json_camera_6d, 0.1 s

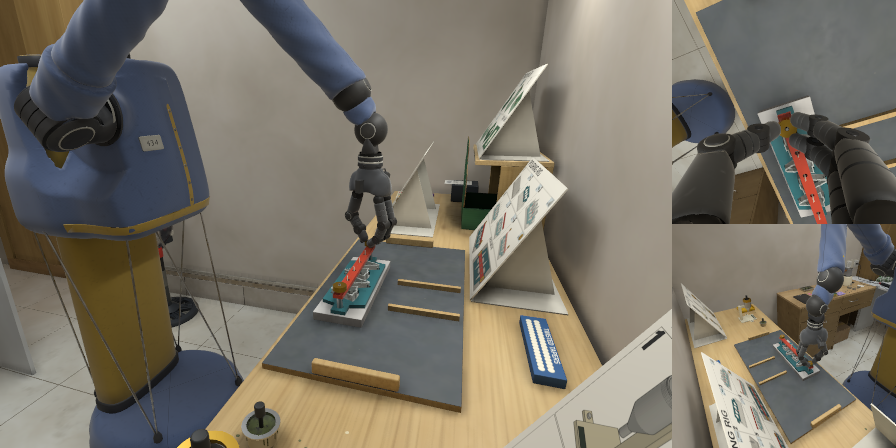R 83 32 958, 1 95 32, 76 20 -62, 11, tips 0 -16 175, 15 18 177, -15 18 177. Base. Camera 428, -2 -95 -31
{"arm": {"position": [0.083, 0.032, 0.958], "rotation": [0.651, -0.246, 0.718, 0.759, 0.201, -0.619], "gripper": 0.011, "thumb": [0.000, -0.016, 0.175], "index": [0.015, 0.018, 0.177], "middle": [-0.015, 0.018, 0.177]}, "base": [0.000, 0.000, 0.000]}

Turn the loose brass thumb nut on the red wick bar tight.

{"arm": {"position": [0.083, 0.033, 0.958], "rotation": [0.696, -0.235, 0.678, 0.718, 0.209, -0.664], "gripper": 0.000, "thumb": [0.000, 0.007, 0.164], "index": [0.015, -0.004, 0.168], "middle": [-0.015, -0.004, 0.168]}, "base": [0.000, 0.000, 0.000]}
